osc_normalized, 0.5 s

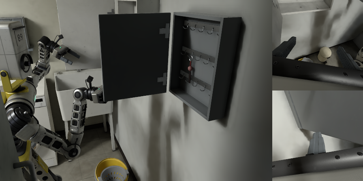R 501 -266 1259, 80 -59 13, -59 -81 -2, 0. L 351 236 1309, 77 -40 -50, -50 -87 -7, 110. Camera 244 -1148 1667, 32 86 -39, 94 -35 0

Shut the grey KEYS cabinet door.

[-0.025, -0.466, 0.074, 0.137, 0.198, -0.192, 1.00, 0.000, 0.001, 0.000, 0.000, 0.000, 0.000, -1.00]
